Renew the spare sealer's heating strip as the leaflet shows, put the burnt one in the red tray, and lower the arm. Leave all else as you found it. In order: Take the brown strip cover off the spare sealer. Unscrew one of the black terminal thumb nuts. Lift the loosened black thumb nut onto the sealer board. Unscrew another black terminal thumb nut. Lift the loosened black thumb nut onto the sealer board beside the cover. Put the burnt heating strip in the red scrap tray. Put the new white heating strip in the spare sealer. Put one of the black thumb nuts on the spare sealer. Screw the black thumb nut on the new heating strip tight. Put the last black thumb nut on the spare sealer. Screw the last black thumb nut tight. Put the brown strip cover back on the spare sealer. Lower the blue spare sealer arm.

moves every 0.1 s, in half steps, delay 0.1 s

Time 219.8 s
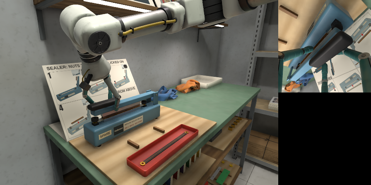C517 R473555392509585552424472559057t500460701i528515699m472516700e553478379

R498432475498500501500t500493499i507505500m492505500
R508424462t500499500m499501501e504458505
R526424443t500504500i499500501e507430506
R539428429e513406505
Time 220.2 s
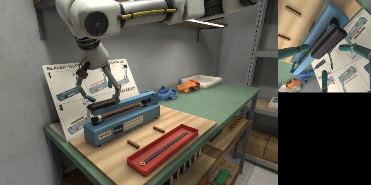C517 R473546389509585551424472559080t500452699i539523699m460523699e553474379

R545440427500502500500e512408502
R541452437500502500500e513416499
R528468460e507442497
hold
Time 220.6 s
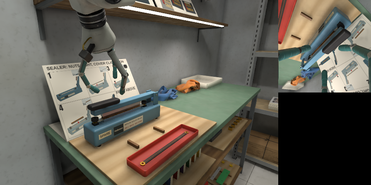C517 R480535377508585552424471559077t500455699i539523700m461522699e555456379

hold
R500498496
hold
hold
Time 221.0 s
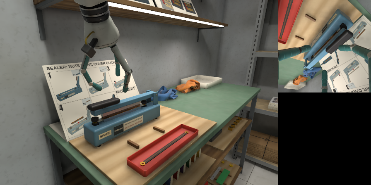C517 R481534376509585551425472559077t500455699i539523700m461522699e555455379

hold
hold
hold
hold
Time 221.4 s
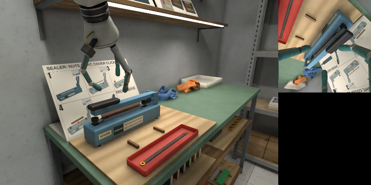C517 R481534376509585551425472559077t500455699i539523700m461522699e555455379

hold
hold
hold
hold
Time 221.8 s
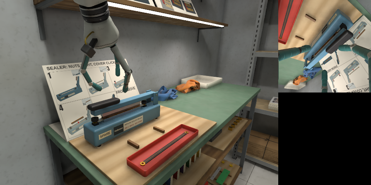C517 R481534376509585551425472559077t500455699i539523700m461522699e555455379

done
